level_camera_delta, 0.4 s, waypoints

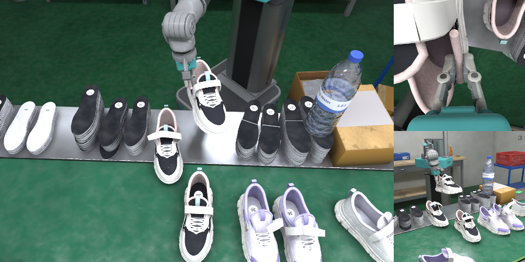R -19 686 683, 13 99 -9, -98 12 -14, 8. Camera 1732, 0 81 59, 100 0 0

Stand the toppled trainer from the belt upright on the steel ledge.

R517499514514511494492
